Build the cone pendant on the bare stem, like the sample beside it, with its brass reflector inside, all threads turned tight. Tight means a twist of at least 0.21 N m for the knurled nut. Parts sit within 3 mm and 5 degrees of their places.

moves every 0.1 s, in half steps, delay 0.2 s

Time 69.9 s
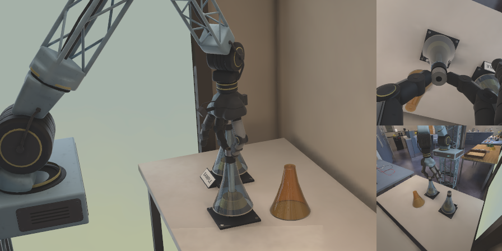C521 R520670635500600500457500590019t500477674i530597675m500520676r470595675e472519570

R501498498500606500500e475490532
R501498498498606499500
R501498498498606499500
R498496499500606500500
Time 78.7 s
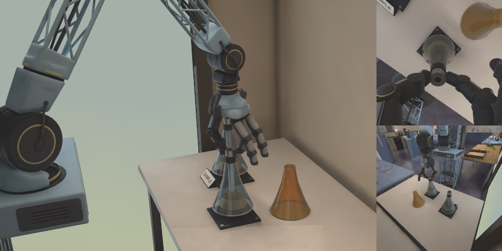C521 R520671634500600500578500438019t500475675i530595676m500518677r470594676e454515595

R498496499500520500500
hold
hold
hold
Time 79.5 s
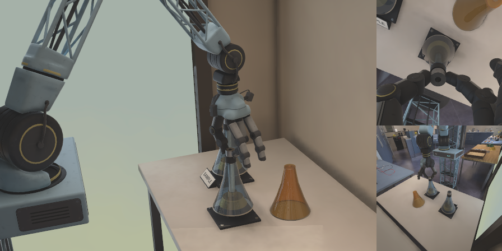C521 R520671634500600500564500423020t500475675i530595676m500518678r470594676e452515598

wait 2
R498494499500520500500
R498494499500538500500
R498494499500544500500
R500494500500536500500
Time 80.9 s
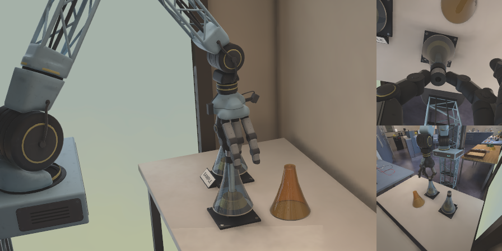C521 R520670634500600500541500409022t500474675i530595676m500519679r470594676e450516601

Rm500500499
Rt500498499m500502499
Rt500493499i500510495m500508499r500510495
Rt500492499i500519489m500510499r500519489
Rt500495500i500520488m500507500r500520489
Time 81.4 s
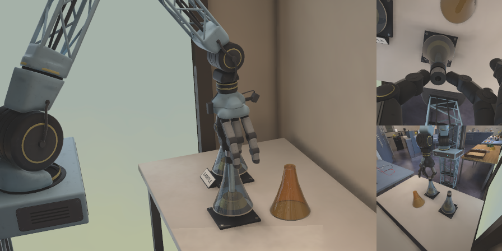C521 R520670634500600500540500408026t500472676i530595676m500522678r470594676e449515601

R498496499t500498501i500519487r500519487
R498480499t500496501i500513491m500504501r500512491
R500460500t500493501i500508494m500507501r500508493
R500430500t500490500i500504497m500510500r500505496
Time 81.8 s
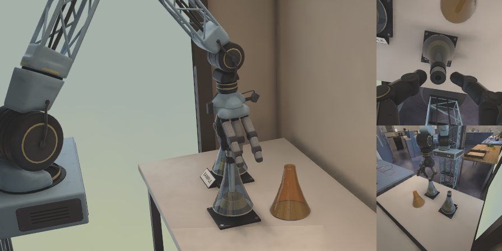C521 R520670634500600500540500408041t500466675i530616664m500530678r470615665e449515601

R500408500t500488500m500512500
R500398500t500488500i500501499m500512500r500502499
R501406498t500488500m500511500
R503426499t500493500
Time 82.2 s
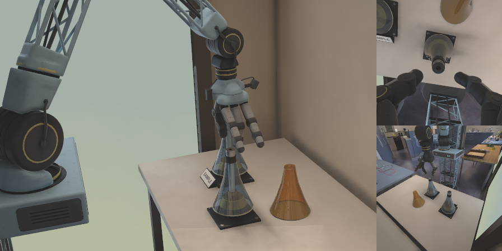C521 R520657634500600500540500408059t500457676i530624657m500539678r470624657e443510596

R500446500t500497500i500502498
R500470500
Rr500502498
hold
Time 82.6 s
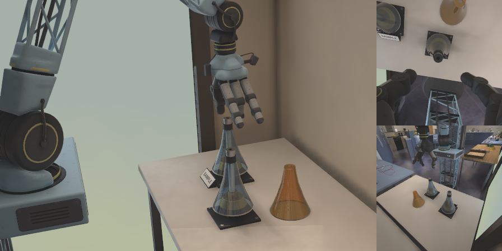C521 R520641634500600500540500408079t500448676i530623659m500550678r470623658e436506589

hold
hold
hold
R500502500r500503497
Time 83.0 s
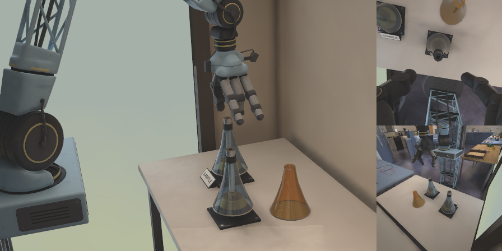C521 R520640634500600500540500408079t500448676i530623658m500550678r470623659e436505589

R500504500
hold
hold
hold
hold
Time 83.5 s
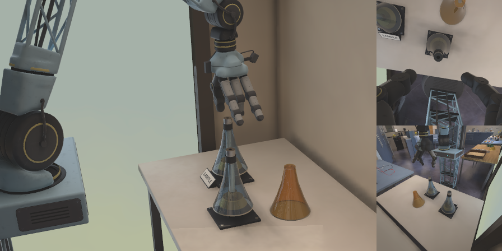C521 R520640634500600500540500408079t500448676i530623658m500550678r470622659e436506589

hold
hold
hold
hold
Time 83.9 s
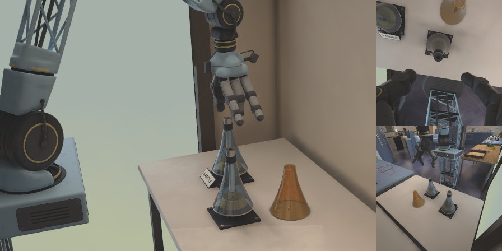C521 R520640634500600500540500408079t500448676i530623658m500550678r470622659e436506589

hold
hold
hold
hold
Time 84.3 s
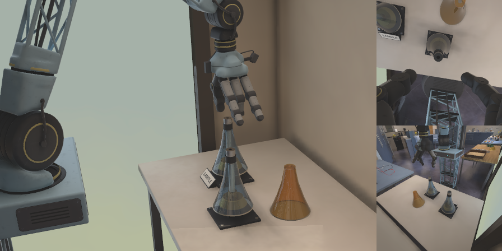C521 R520640634500600500540500408079t500448676i530623658m500550678r470622659e436506589

done
